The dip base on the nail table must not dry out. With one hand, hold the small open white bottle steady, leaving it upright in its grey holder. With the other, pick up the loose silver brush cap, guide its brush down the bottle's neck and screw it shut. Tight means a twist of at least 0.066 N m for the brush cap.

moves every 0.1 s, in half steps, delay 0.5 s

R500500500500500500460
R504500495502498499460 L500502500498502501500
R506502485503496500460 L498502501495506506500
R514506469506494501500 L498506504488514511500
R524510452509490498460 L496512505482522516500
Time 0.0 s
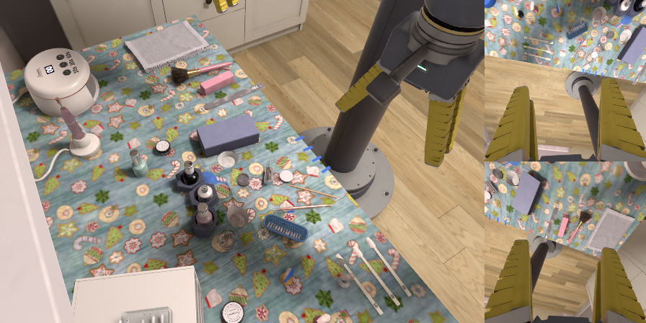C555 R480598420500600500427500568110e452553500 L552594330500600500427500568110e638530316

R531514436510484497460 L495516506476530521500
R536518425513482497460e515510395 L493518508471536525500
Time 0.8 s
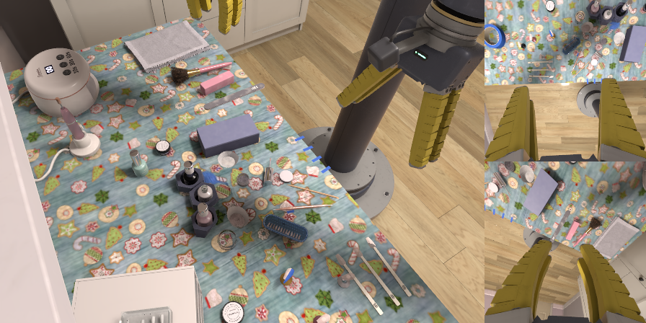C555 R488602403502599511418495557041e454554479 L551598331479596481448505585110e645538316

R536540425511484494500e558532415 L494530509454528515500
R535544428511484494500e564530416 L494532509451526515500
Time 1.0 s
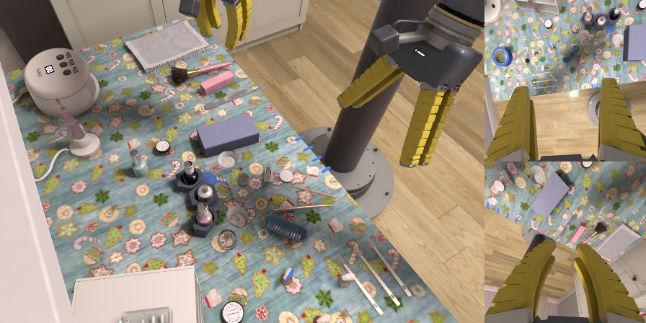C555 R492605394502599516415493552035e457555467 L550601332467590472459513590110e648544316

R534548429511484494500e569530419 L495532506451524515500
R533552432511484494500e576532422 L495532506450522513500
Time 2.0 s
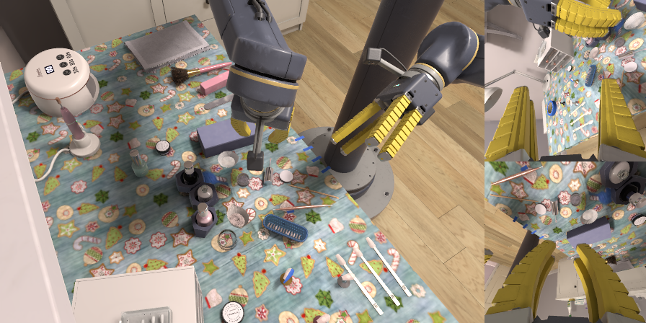C555 R512631354505591541402497520035e499570415 L547619337427530439488583554110e659578325

R499522496498498501500 L500506500487500503500e491506502
R498510497
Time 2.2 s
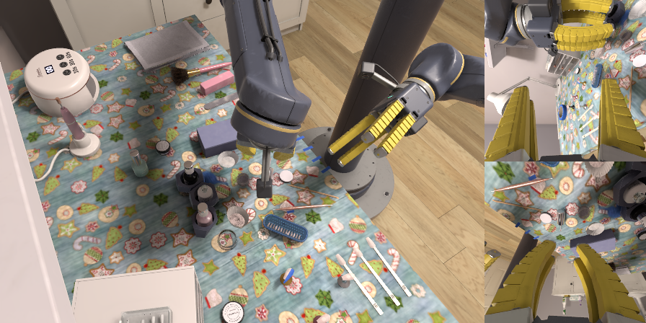C555 R513637351506589545401499516035e505572412 L547621338425519437488590542110e659581326

L500500500
hold
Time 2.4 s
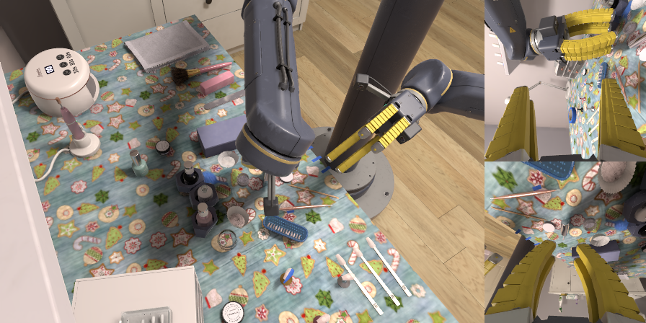C555 R515644349506588547401500512035e517573406 L547623338423507436486595527110e657585329

hold
R501506502500500500487
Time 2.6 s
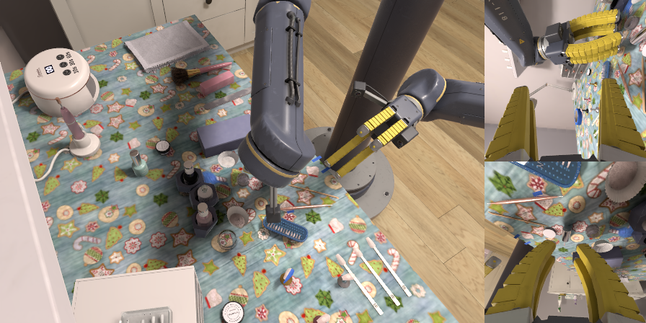C555 R516648349506588548401501512035e523573403 L547624338423501437485597520110e656587330

R501512504
R500520507
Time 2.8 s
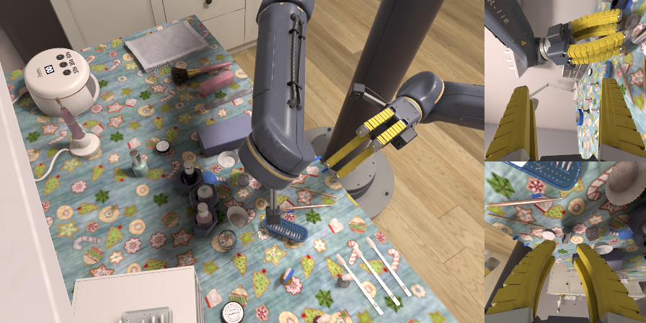C555 R516648348506588547401500511035e525573402 L547625338423500436485597519110e655587330

R499526508498502501500
R499528508
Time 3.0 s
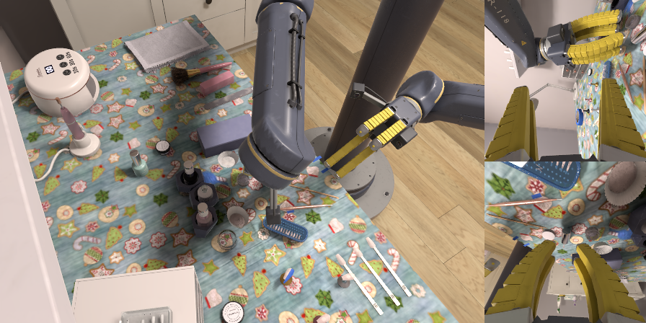C555 R515648348505588547401500511035e525573402 L547625338423500436485597519110e655587330

R500526507
R502522506
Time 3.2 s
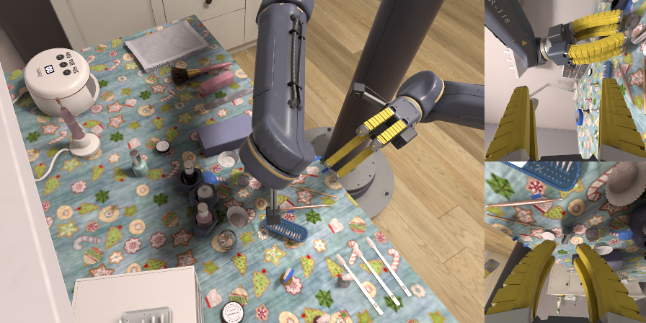C555 R516649349505588547401500511035e525573402 L547624338423500436485597519110e655587330

R499520506
R500516503
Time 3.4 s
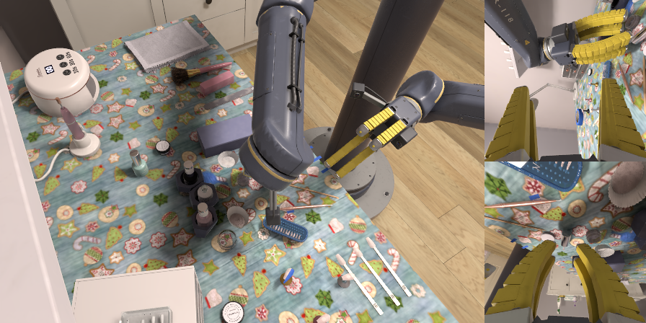C555 R516652350505588547401500512026e525575403 L547624338423500436485597519110e655587330

R501510502
hold
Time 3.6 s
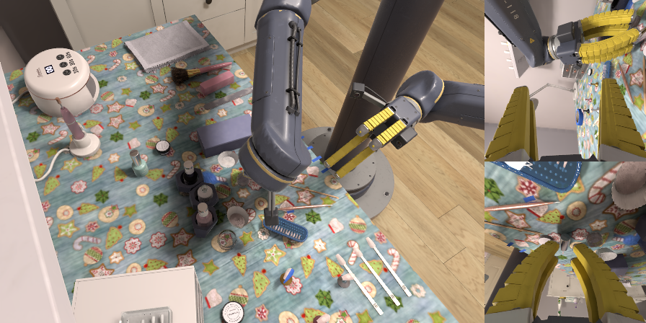C555 R515654350505588547401500512023e525576404 L547624338423500436485597519110e655587330

hold
hold
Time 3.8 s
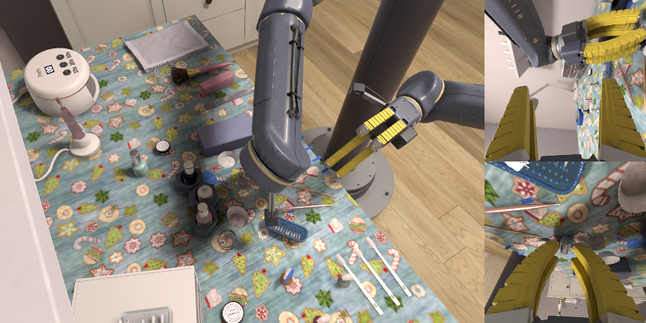C555 R516657351505588547401500512023e526577404 L547624338423500436485597519110e655587330

R501502502501500502486
hold
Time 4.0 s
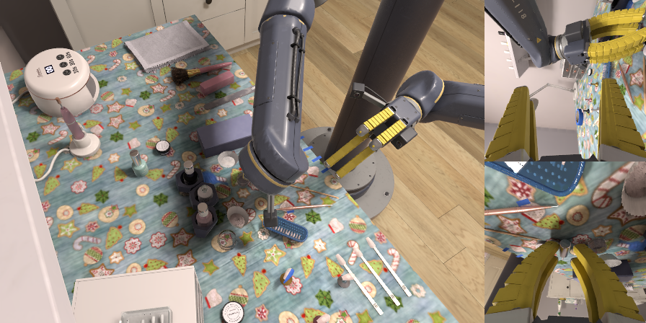C555 R516658351506588547401500512023e527577404 L547624338423500436485597519110e655587330

hold
R500502500
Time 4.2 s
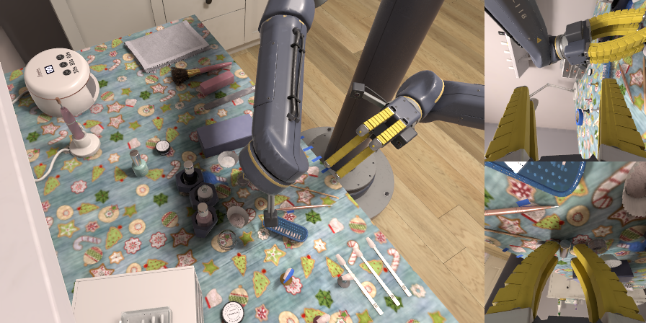C555 R516658351506588547401500512023e527577404 L547624338423500436485597519110e655587330

hold
hold
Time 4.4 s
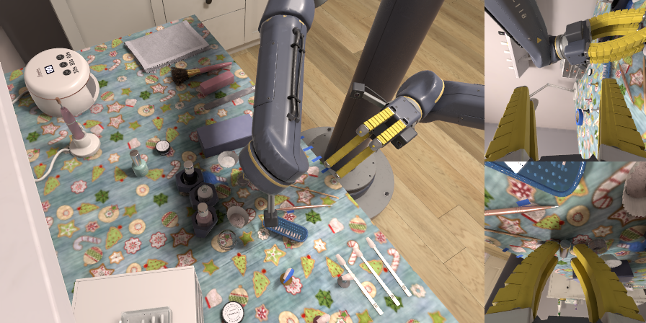C555 R516658351505588547401500512023e527577404 L547624338423500436485597519110e655587330

hold
R501504502500500500494
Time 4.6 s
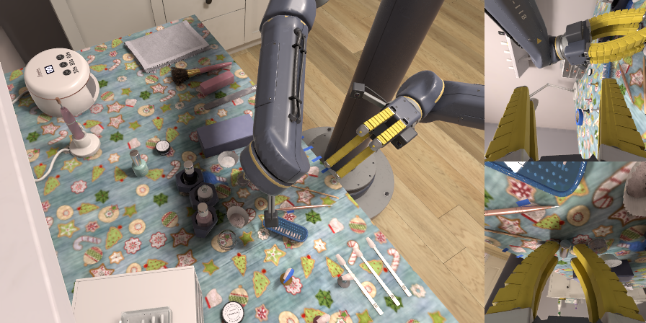C555 R516658351505588547401499512021e527577403 L547624338423500436485597519110e655587330

hold
hold
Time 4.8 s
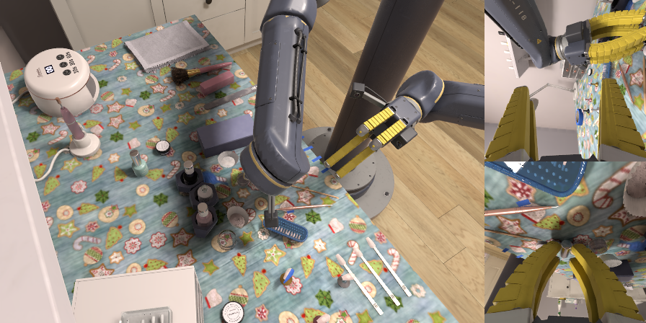C555 R516658351505588547401499512016e528577403 L547624338423500436485597519110e655587330

hold
hold
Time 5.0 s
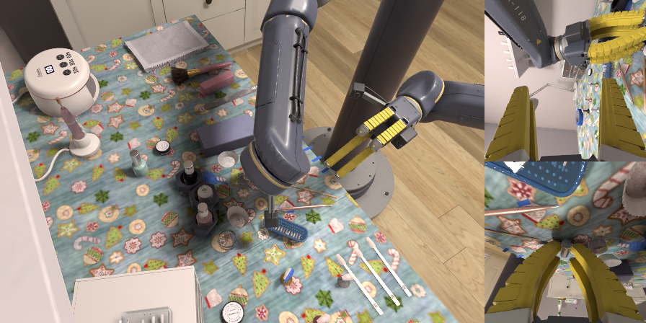C555 R516658351505588547401499512015e528577403 L547624338423500436485597519110e655587330

hold
R501496502
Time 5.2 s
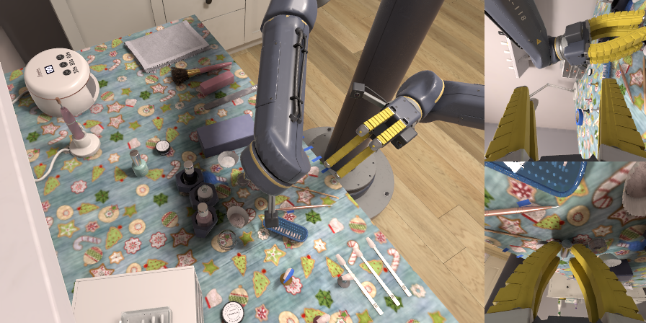C555 R516658351505588547401499512015e528577403 L547624338423500436485597519110e655587330

R500488500499500498500
R497476500494498492500
R496462498489494486500
R492452499480490480500
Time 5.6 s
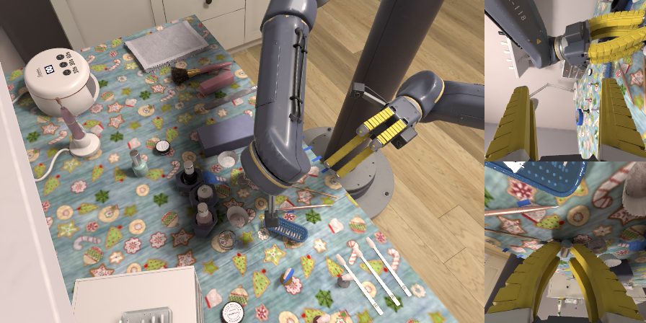C555 R516658351505588547401499512015e528577403 L547624338423500436485597519110e655587330

R489448496471486472500 L499500498
R481450495465482467500 L490502497
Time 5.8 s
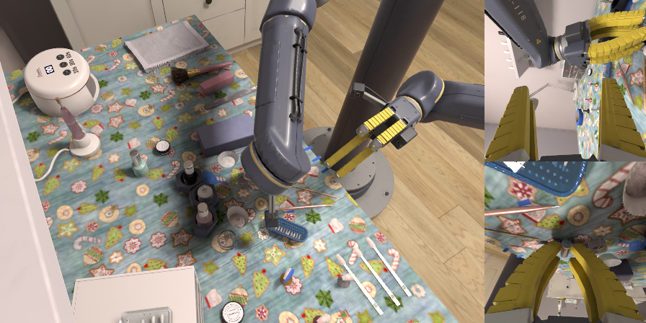C555 R516658351505588547401499512015e527577404 L547624338423500436485597519110e655587330

R476454491459480466500 L478502494
R469460489455478467500 L458502492498502501500
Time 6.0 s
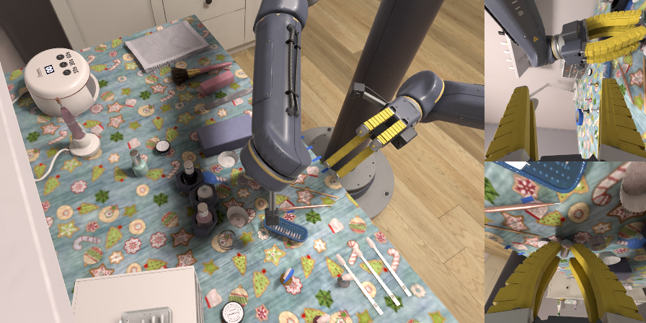C555 R516656351506589545401501511015e521579407 L547624338423500436485597519110e655587330

R463466488453478468500 L440504488
R458472484451480472500 L425506484500500500500e435498504
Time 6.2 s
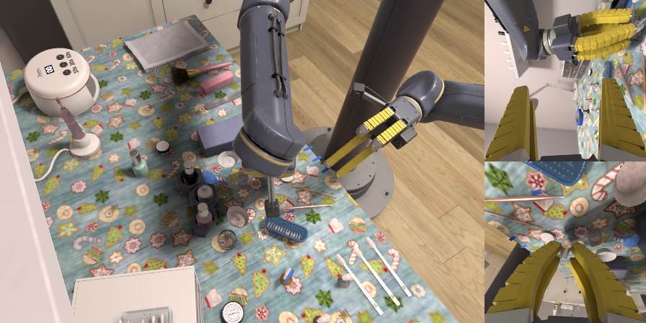C555 R515649351512592536401511505015e507582416 L547624338423500436485597519110e655587330

R455478484449480476500 L417508483e425496507
R452482484447480480500 L413508481e424496510
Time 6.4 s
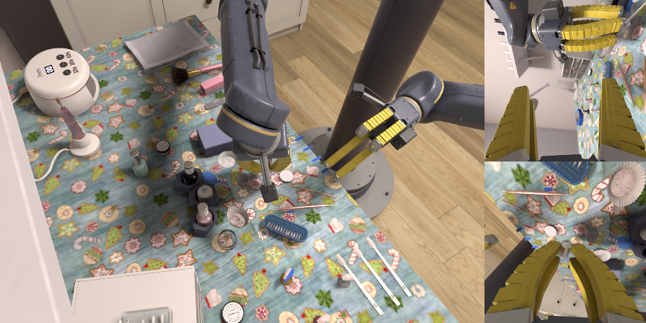C555 R513645350519594528402520498015e503583420 L546625338423500436485597519110e655587330

R452486484447482483500 L413510481e425498514
R452492484445484487500 L413510481e425496517
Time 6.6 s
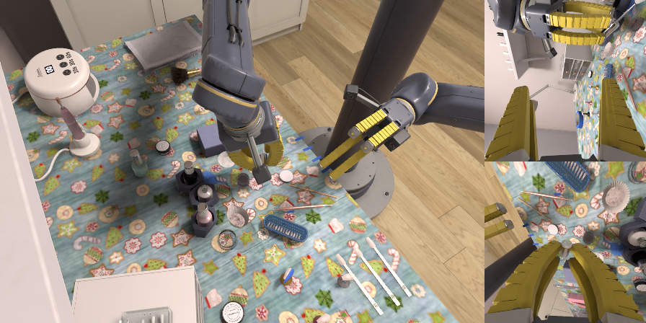C555 R510640349529595514406531486015e496586427 L542625337422500437484597519110e652587330

R452496484443486488500 L413512481e425496520
R452500484443486491500 L413514481e425496524
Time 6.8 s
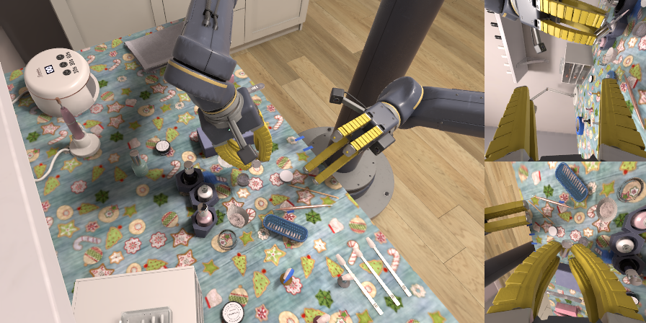C555 R506637347539592500411537472015e493589433 L534625335422499437484597518110e645588331

R454504482442488494500 L415516482e426498529
R459510483448492494500 L422516484e432498529
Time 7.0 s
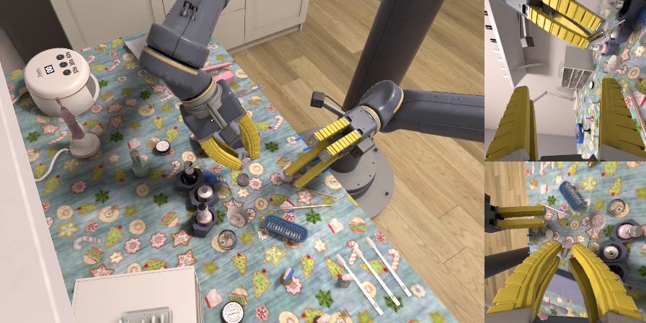C555 R500635346546587485417537458015e491592438 L524626333422499437484597518110e636587332

R463514485458494497500 L435516487
R472512486470496500500 L456514491
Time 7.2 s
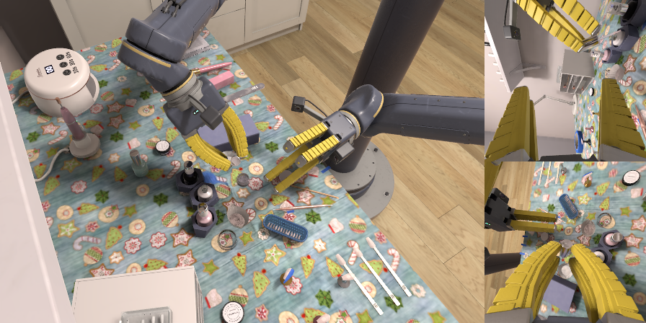C555 R495634344553580471422532446015e491596442 L515627331422499437484597518110e628587334

R482508489480498500500 L474510495
R491504494 L489506498
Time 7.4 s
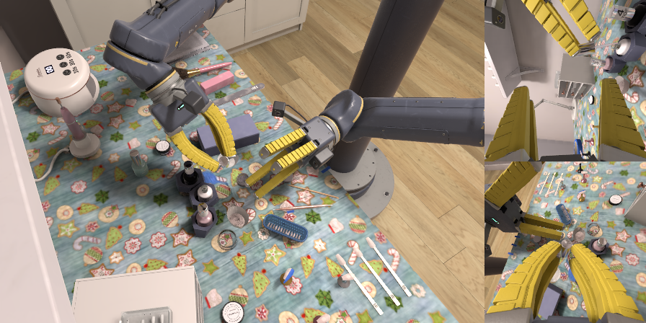C555 R490634342558570458426522436015e492599445 L505629329422499437484597518110e620587336

hold
L502500499
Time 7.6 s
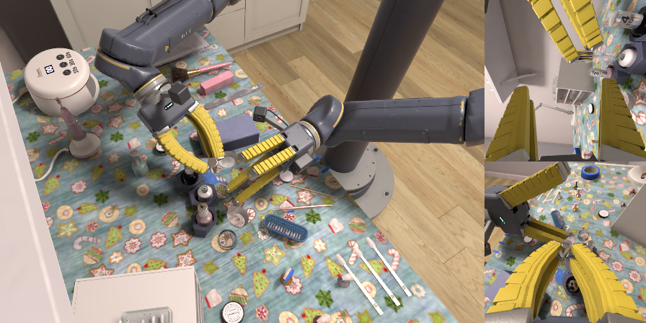C555 R485634340561559447429511430015e493601446 L496631327422499437484597518110e612587340

R501502502
hold
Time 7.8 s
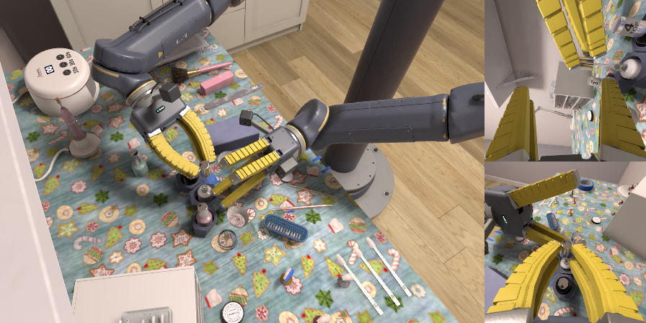C555 R482636339562552442431503428015e494601444 L491632326422499437484597518110e607587343

hold
L498506501
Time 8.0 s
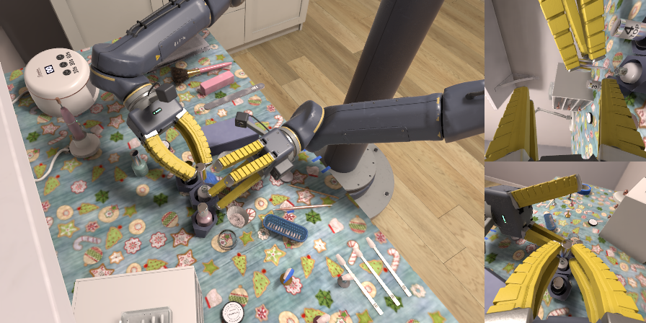C555 R480636338562550440431500428015e494600443 L489633326422499437484597518110e606587344

L497510502
R500502500498500501500 L498514504
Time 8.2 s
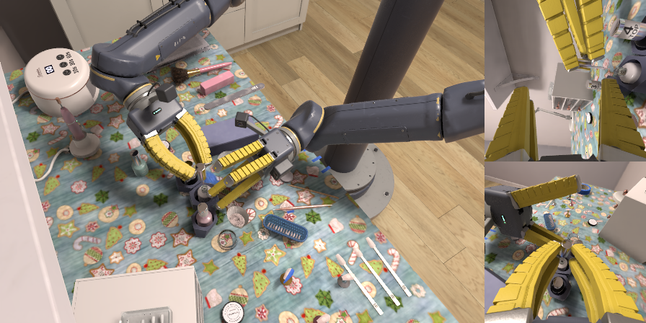C555 R480636338562550440431499428015e494600443 L489633326422500437484597518110e606587344

L500516503
R502504499498500504500 L501516504
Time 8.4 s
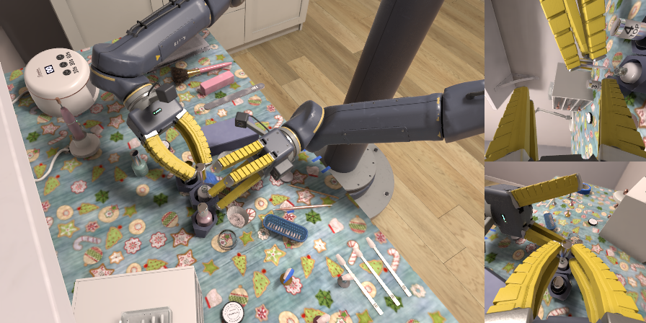C555 R480637338562550440431500428015e494601444 L489633326422500437484597519110e606587344

R502502499 L501512504
R501502502498500501500 L502514503
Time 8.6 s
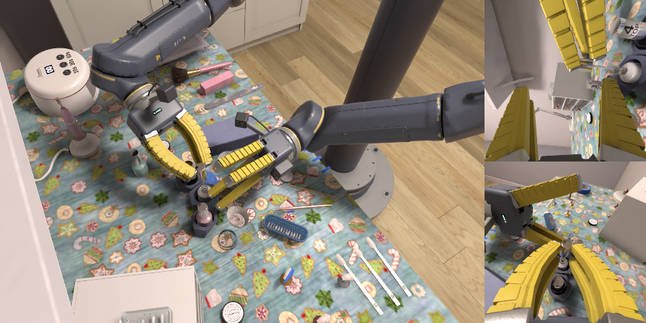C555 R480637338562550440431500428015e494601444 L489633326422500437484597519110e606588344

R498502501498500501500 L504516505
R500504500498500501500 L504518505
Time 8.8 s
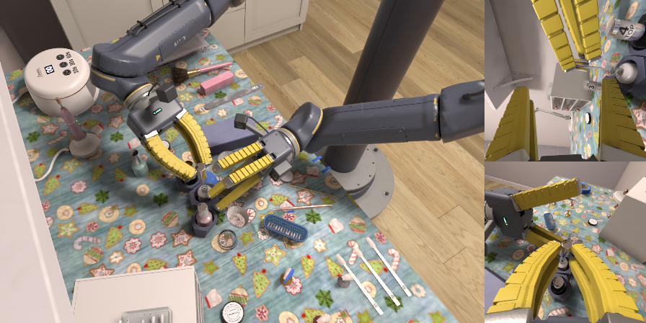C555 R480637338562550440431499428015e494601444 L489635326422500437484597518110e605588345

R502504499498500501500 L504520505
R500502500498500501500 L504522505e496502505
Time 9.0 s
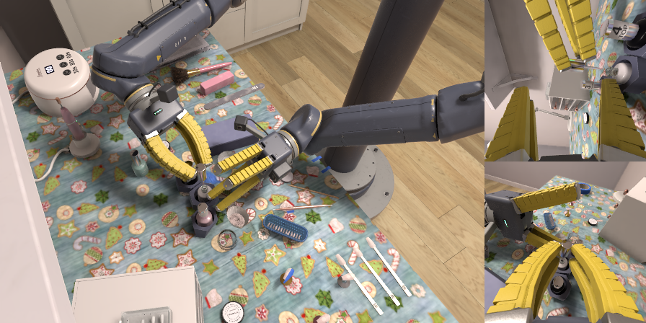C555 R480637338561550439431498428015e494601444 L489636326422499437484597518110e605590346

R500502500 L504522505
hold
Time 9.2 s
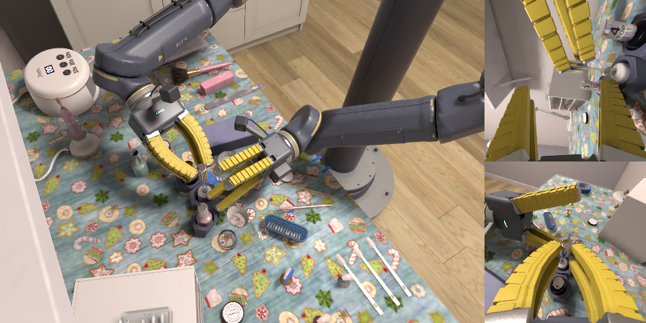C555 R481637339561550439431497428015e495602445 L489637326422499437484597519108e605590346

hold
hold
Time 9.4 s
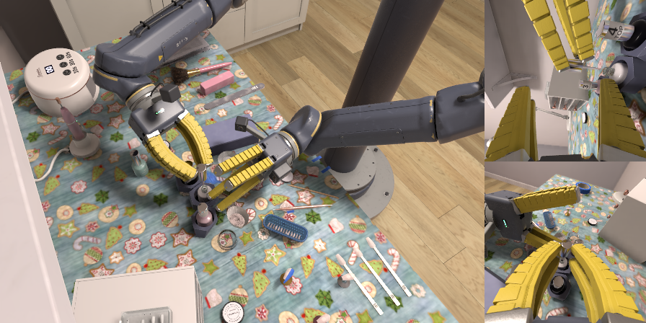C555 R481638338561550439431496428015e495602445 L489637327423499437483597519107e605591346

hold
R497502500
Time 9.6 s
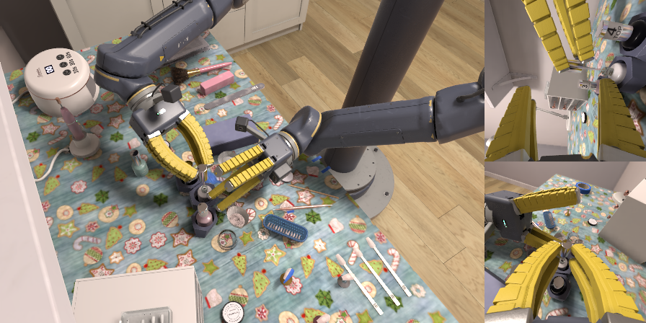C555 R481638338561550438431495428015e495602445 L489637327423498437483597519106e605591347

R497504500498500501500
R499506498
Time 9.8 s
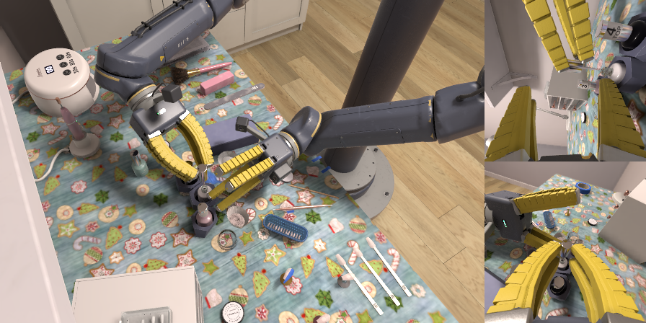C555 R481638338561550438431495428015e495602445 L490637327423498437482597519106e605591347

R499512498
R499516498502500503500
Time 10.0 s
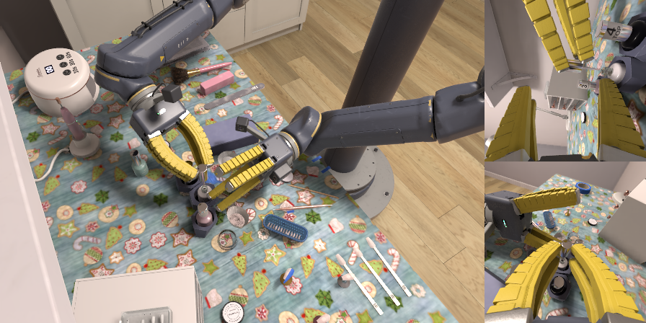C555 R481638338561550438431495428015e495602445 L490638327423498437482597519106e605591347

R499520498506500505500
R500522497509500508500
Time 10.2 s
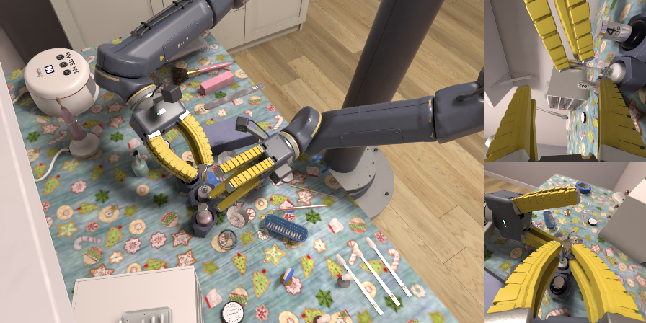C555 R481638339561550438431495428015e495602445 L490638327423498437482597519105e605591347

R502524496510500510500
R500520497509500508500
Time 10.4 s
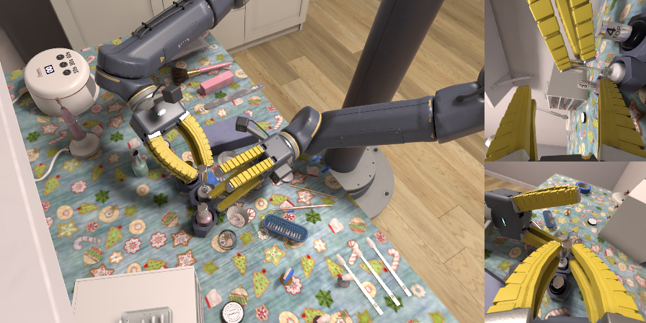C555 R481639338560550438431494428015e495603445 L490638327423498437482597519106e605591347

R499516498506500508500
R499508498504500505500
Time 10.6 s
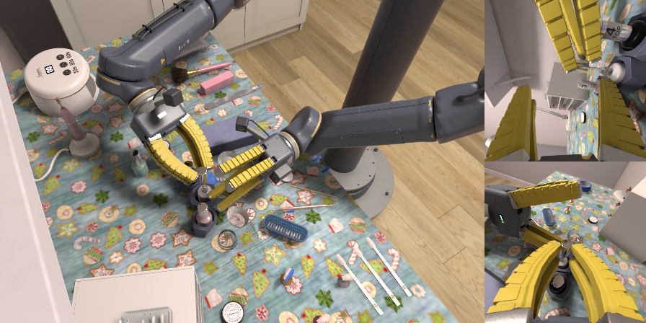C555 R481641338560552439431494428015e495602445 L490638327423498437482597519105e605591347

R500504500
hold
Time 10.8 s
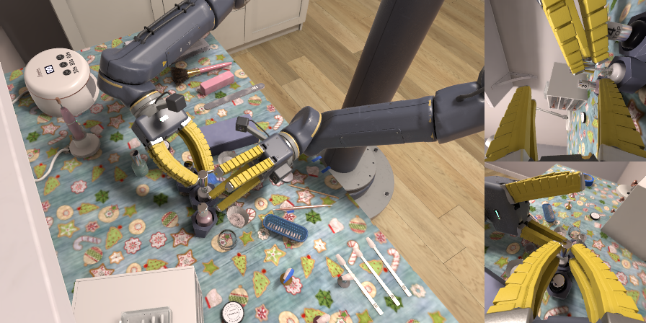C555 R481643338558556441431494428015e495602444 L490638327423498437482597519105e605591347

hold
R499500498
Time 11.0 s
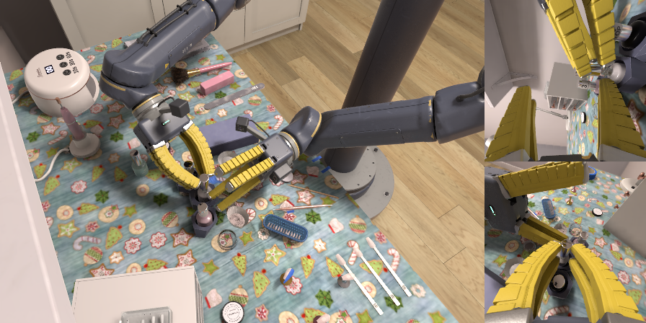C555 R481645338556559442431495427015e496602443 L490638327423498437482597519105e605591347

hold
hold
